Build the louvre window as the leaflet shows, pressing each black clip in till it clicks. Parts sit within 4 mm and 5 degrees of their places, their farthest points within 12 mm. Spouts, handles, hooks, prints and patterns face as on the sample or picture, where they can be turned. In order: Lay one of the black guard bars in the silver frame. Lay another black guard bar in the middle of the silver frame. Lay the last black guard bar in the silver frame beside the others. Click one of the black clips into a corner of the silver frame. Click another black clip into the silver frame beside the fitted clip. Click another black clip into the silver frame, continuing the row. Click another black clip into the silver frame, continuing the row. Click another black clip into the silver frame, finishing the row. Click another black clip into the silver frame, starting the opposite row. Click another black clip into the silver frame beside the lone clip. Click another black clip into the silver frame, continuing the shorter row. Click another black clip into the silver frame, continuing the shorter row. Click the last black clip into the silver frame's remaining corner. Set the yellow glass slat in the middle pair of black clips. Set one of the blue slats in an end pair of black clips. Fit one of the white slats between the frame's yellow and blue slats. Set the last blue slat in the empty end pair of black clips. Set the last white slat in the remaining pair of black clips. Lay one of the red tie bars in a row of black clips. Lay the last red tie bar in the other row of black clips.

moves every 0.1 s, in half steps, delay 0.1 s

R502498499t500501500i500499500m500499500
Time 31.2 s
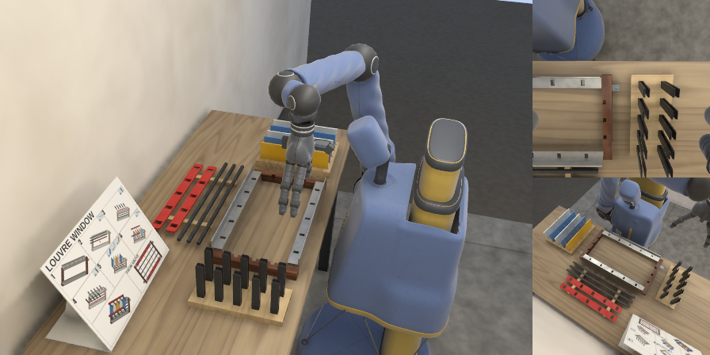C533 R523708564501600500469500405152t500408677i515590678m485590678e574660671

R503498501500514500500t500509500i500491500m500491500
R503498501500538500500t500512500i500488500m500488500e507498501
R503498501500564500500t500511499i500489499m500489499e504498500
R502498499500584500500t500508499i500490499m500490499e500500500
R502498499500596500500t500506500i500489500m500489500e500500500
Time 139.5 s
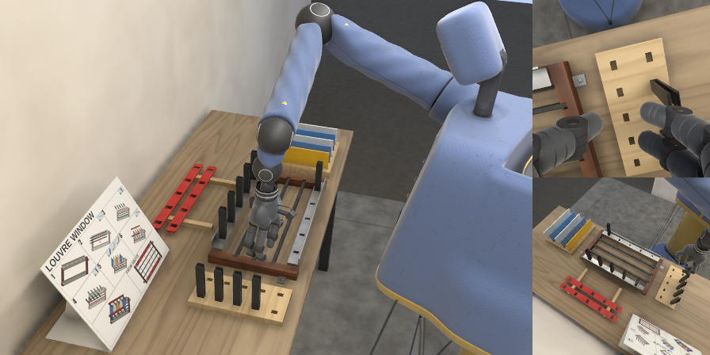C533 R503751552501600499448500415034t500471677i515527678m485528678e535623644

R482522442
R490528467
R496520488
R501506497
hold
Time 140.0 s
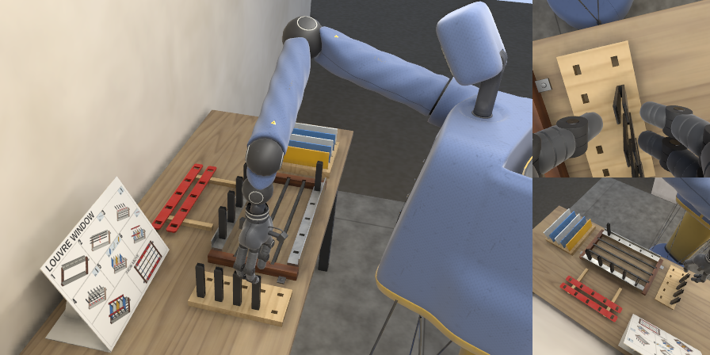C533 R497757537501600500448500414034t500471677i515527678m485528678e527628632

hold
hold
hold
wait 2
R502500499
hold
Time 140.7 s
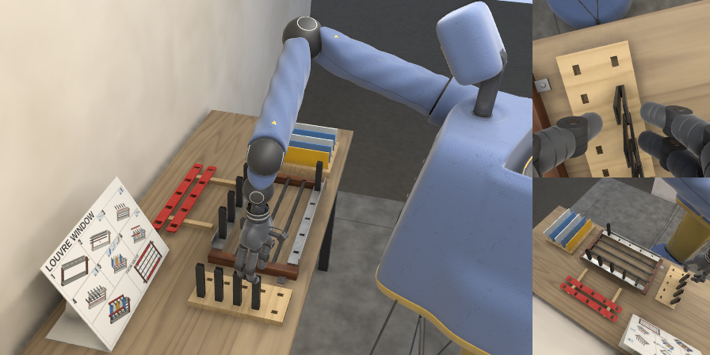C533 R498757537500600499448500414034t500471677i515527678m485528678e527628632

R502498499
hold
R500504500t500505500i500495500m500495500
R500518500500502500500
R499532498t500505500i500495500m500495500
R501540497t500505500i500495500m500495500
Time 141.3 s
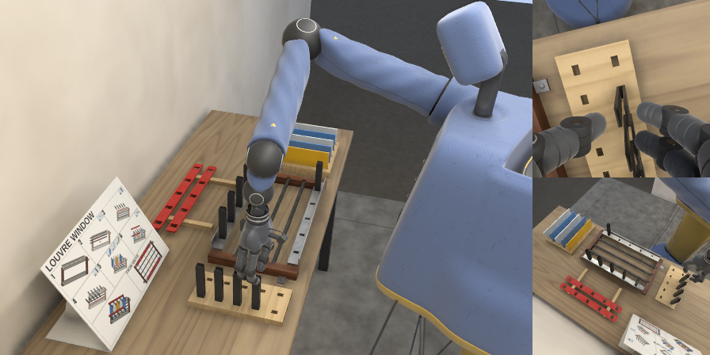C533 R498759537500600499448500415028t500474677i515524678m485525678e527629632

R501538497t500505500i500495500m500495500
R504532498t500505500i500495500m500495500e494520496
R502522499t500505500i500495500m500495500
R501514497t500505500i500495500m500495500
Rt500505500i500494500m500495500
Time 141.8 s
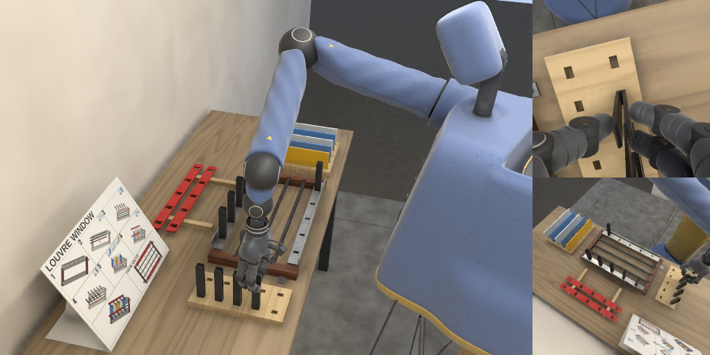C533 R498768537501600499448500415012t500482677i515516678m485517678e525635631

R502502499t500501500i500499500m500494500
Rt500499500m500494500
Rm500494499
Rt500508497i500494498m500496498
Rt500521491i500484494m500489494
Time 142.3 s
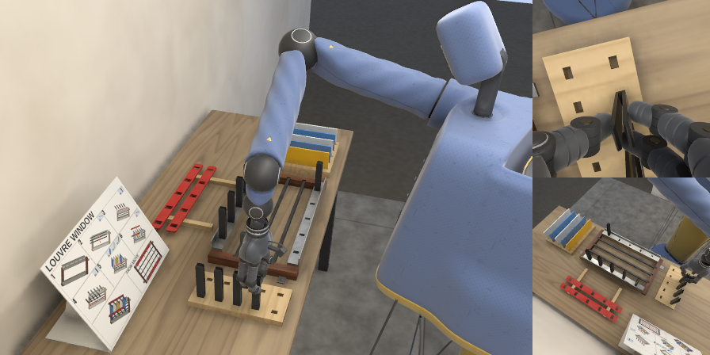C533 R498769537500600499448500415007t500483677i515515679m485509678e525636631

Rt500525488i500480491m500486493
R501486497i500479491
R501466497t500523488i500477490m500487494
R502440504t500524487i500476489m500487494
R505416511t500525487i500475489e524444521
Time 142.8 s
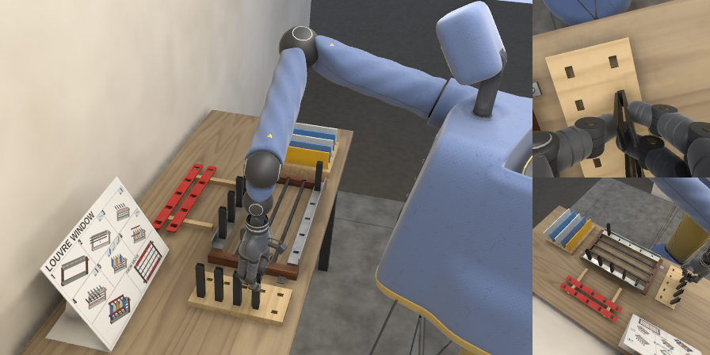C533 R498766537500600499448500415001t500487676i515515678m485506676e525635631

R516418532t500527485i500472487m500484492e535442538
R526440565t500529483i500471485m500483491e547454566
R537466591499502498500i500470485e557476595
R541480603497502499500m500484492e564490604
R542488604497502499500e569498606
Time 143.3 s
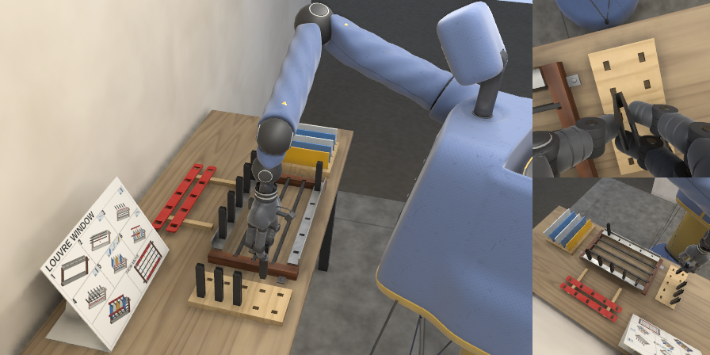C533 R502750549500600499447499415000t500488675i515515678m485505676e535622645

R541492603499502498500e572496598
R540494601499504498500e575500594
R539496599e577502591
R539498599499502498500e583502588
R539498599e587500584
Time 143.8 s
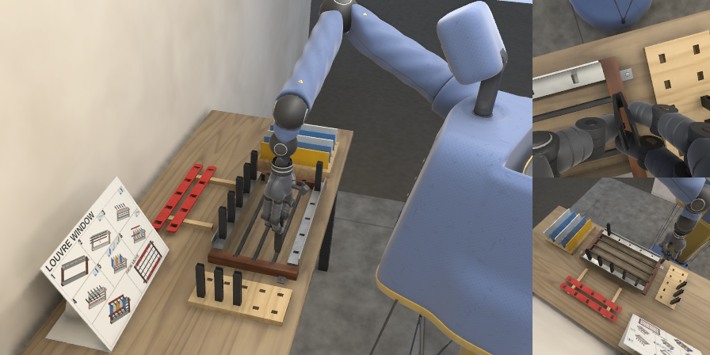C533 R513748577500600496445497416000t500488675i515515678m485505676e555621670

R540496601500502500500e595498582
R541496598500502500500e598502578
R539498599500502500500e601506575
R539498599499502498500i500469484m500485493e601508567
R540496601499502498500e609506566
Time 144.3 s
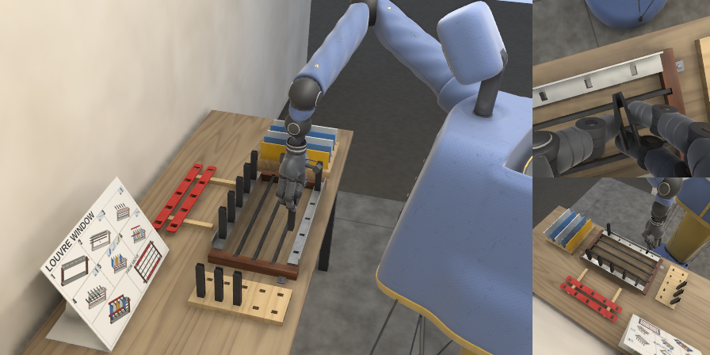C533 R524748603500600495444495417000t500488675i515515678m485505676e580622691

R540496601500502500500e610508558
R539496599500502500500e609510552
R539498599499502498500e609512548
R538500597499504498500e607516542
R539502595498504501500e605518534
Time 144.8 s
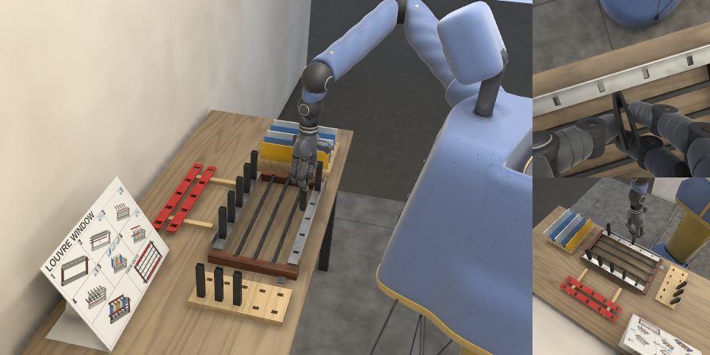C533 R536748633500600492442493418000t500488675i515515678m485505676e609624705

R534504584
R529506571500502500500
R524512560
R522518556
R517526543e534518510
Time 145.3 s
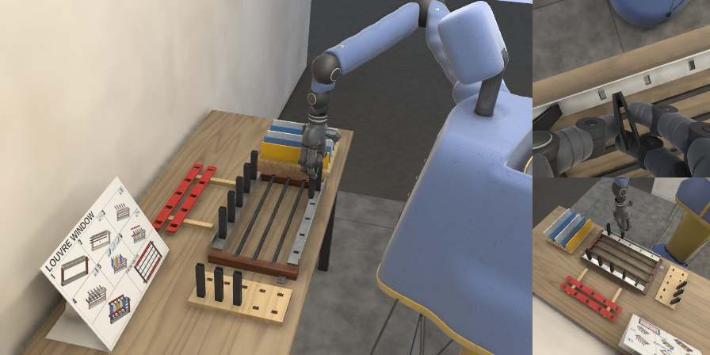C533 R544751653499600491441492420000t500488675i515515678m485505676e631628712

R512534523
R504528507t500528484i500468483m500486493
hold
R499500498
hold
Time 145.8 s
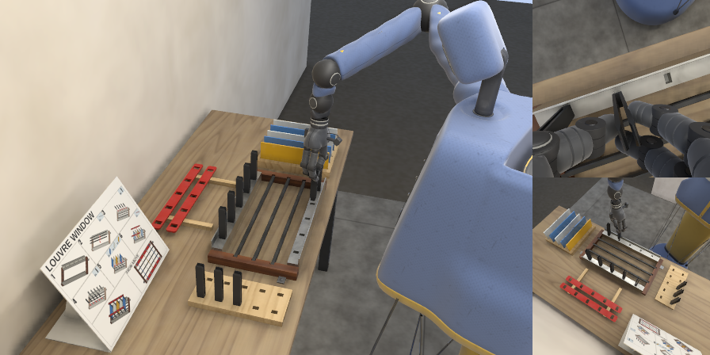C533 R546757658499600491441492420000t500488675i515515678m485505676e635632713

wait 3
R500496496
Rm500487494
hold
hold
R501508497
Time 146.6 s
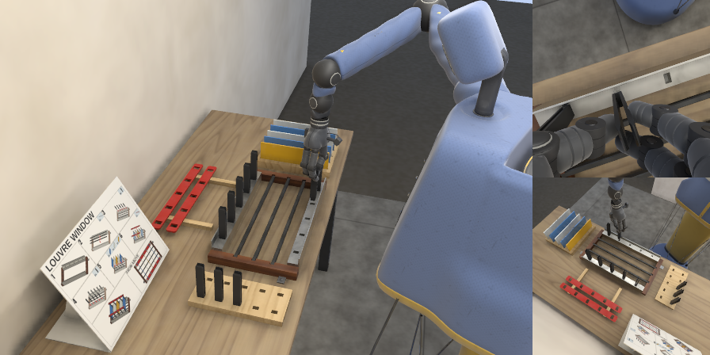C533 R546757658499600491441492420000t500488675i515515678m485505676e635632713

R500518496
R500522496i500467482
R501518497500502500500
R501516497
R501516497
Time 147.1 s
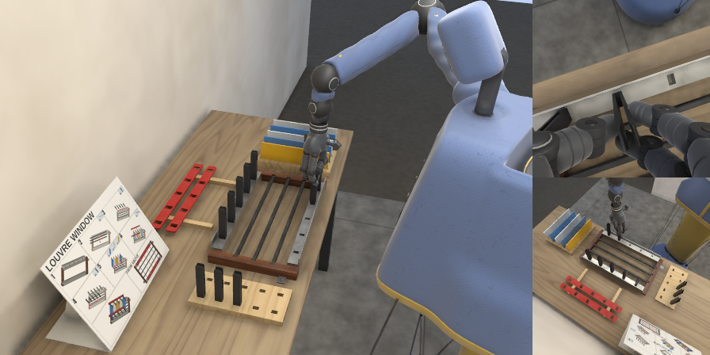C533 R546762658499600491440493420000t500488675i515515678m485505676e633635714

R500518496
R500522496
R501526497
R501532497t500529484i500473488m500481490e497520504
R501532497e494514501
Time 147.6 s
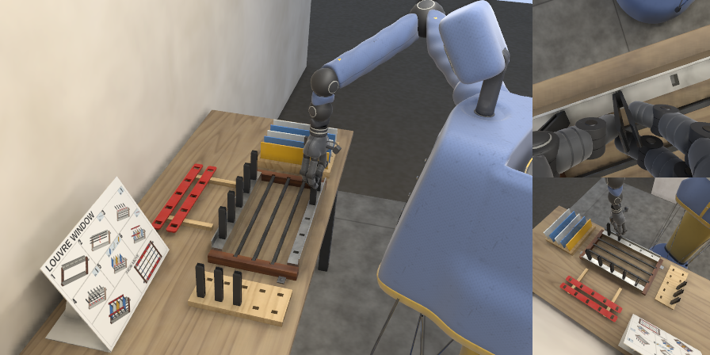C533 R546765658499600491440492420000t500489674i515515678m485505676e633637714

R500528496e494514501
R500516496
R500502496
R500500496
hold
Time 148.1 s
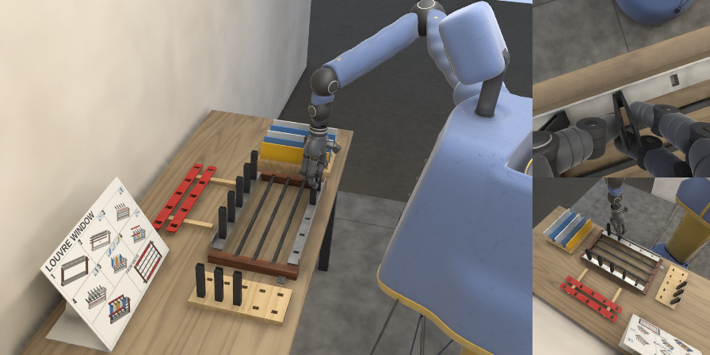C533 R546765658500600490440492420000t500489674i515516678m485504675e633637714

hold
Rt500515493i500485495m500491496
R500500496t500501500i500499500m500499500
R500498496t500499500i500501500m500501500
Rt500498500i500503500m500502500
R502498495t500497499i500503499m500503499
R502492495t500492500i500508500m500514501
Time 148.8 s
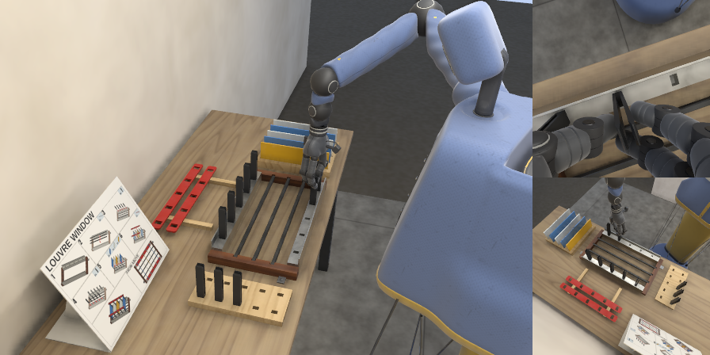C533 R546765658499600491440492420003t500486675i515518678m485506676e633637714

R502472495t500484501i500511500m500524502
R500450496t500487501i500507500m500524501
R494424488t500493501m500511501e512462494
R487414475m500502501e498450487
R471430443m500498501e462456483
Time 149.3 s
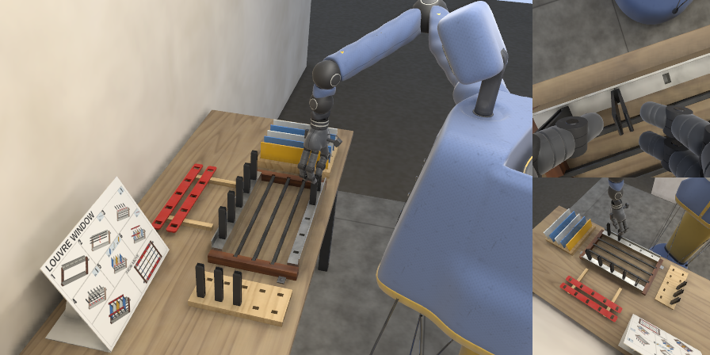C533 R546758658499600491440492420034t500471676i515527678m485529677e635632713

R457460412502498499500e425470480
R448486397502496499500e396482472
R447494395502496499500e392488467
R449500396e392494463
R452500396502498499500e392496460
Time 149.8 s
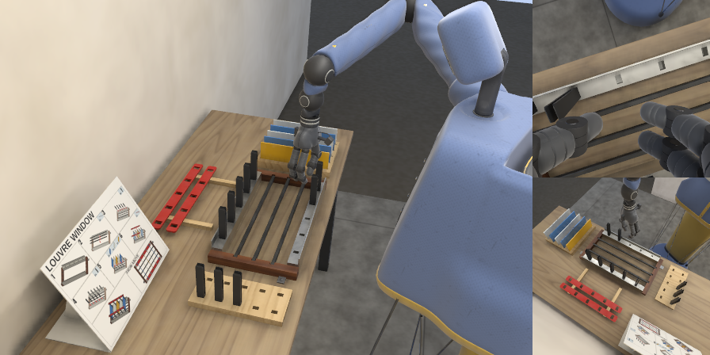C533 R536746640499600493441494419034t500471676i515527678m485528678e614623706

R452502396e392500454
R449504396501498502500e397502451
R448506397501498502500e399504446
R448504397501496502500e400504441
R449502396e405504436
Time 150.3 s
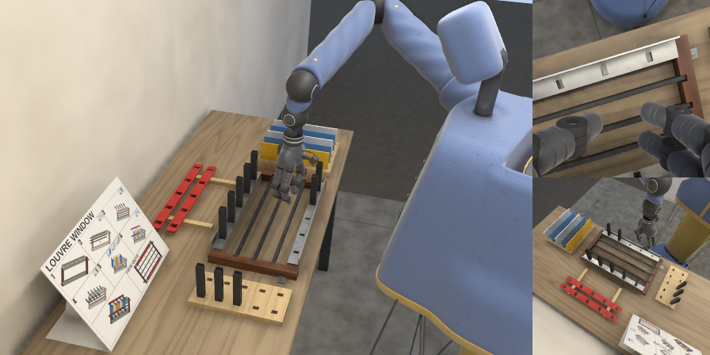C533 R523747613500600494443496418034t500471676i515527678m485528678e584621693

R449504396501498502500
R449504396503498501500
R449504396
R449504396500498500500e417510421
R449504396501496502500e422506416
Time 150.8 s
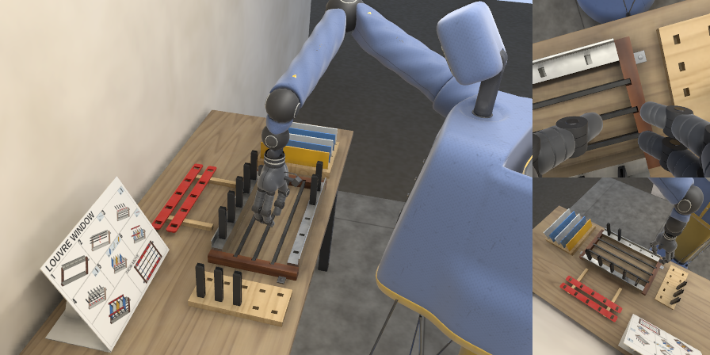C533 R507749584501600497445498417034t500471676i515527678m485528678e558622673

R449504396503496501500e424508411
R451506395e429512408
R450508397503498501500e434510406
R452508401503496501500
R456510408
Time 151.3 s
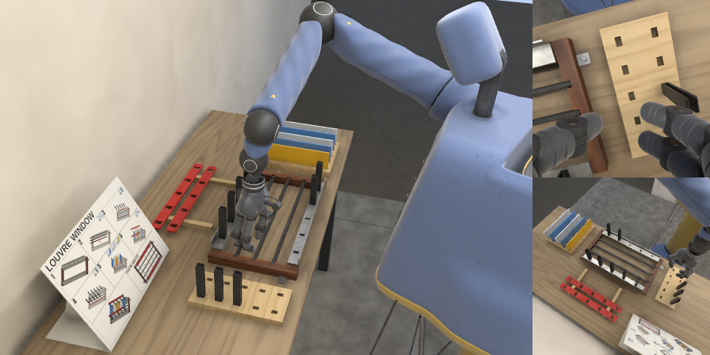C533 R493751558501600499447499415034t500471676i515527678m485528678e537623648

R462514421
R474524444
R486528469
R495520487
hold
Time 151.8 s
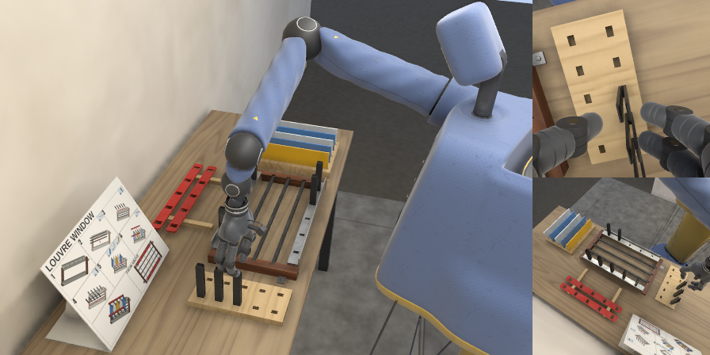C533 R485755541502600500448501415034t500471676i515527678m485528678e527629631

hold
hold
R502498499
hold
hold
R503500501
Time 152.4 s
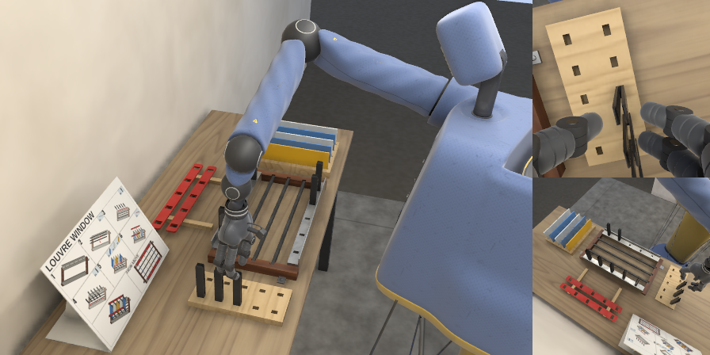C533 R484757540501600499448500415034t500471676i515527678m485528678e526630631

hold
hold
hold
R499510498501500502500t500504500i500495500m500495500e498502496
R499524498
R502536499t500505500i500495500m500495500
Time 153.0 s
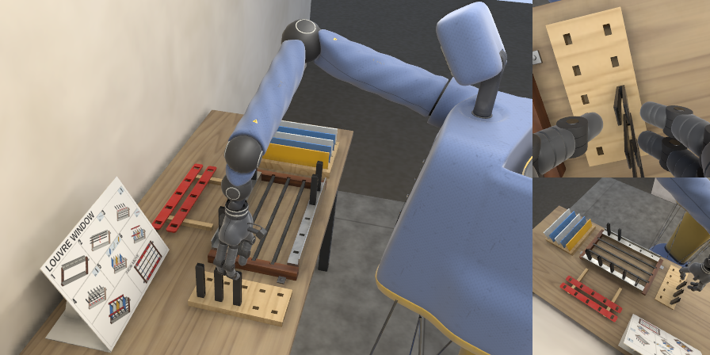C533 R484757541501600499448500415034t500471676i515527678m485528678e526630631

R502540499t500504500i500495500m500495500
R502536499t500504500i500495500m500495500
R502528499t500504500i500495500m500495500
R502518499t500504500i500495500m500495500
R502510499t500504500i500495500m500495500
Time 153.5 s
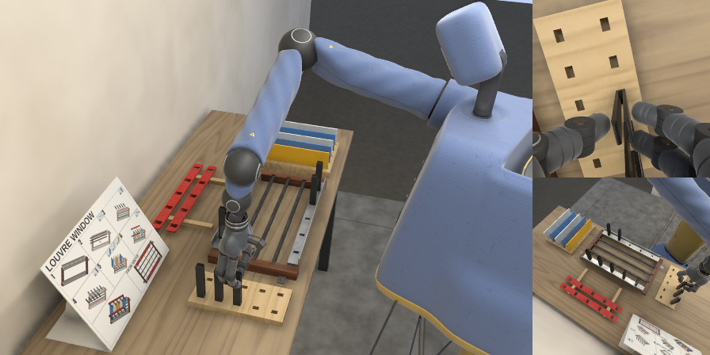C533 R484767541500600500448500415019t500478676i515519678m485520678e524636631

Rt500504500i500495500m500495500
Rt500504500i500495500m500495500
Rt500499500i500500499m500495500
Rm500494500
Rt500502499i500498499m500499499
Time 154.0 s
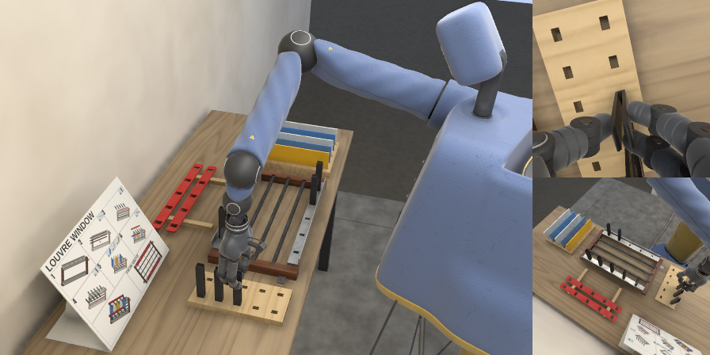C533 R484769541500600500448500415008t500482677i515514679m485512678e524637631

R501500497t500514495i500489497m500492496
R501496497t500523490i500482493m500485492
R502474499t500522490i500480492m500485493
R503450501t500521490i500479491e511464508
R510430515t500523489i500477490m500488494e521448519
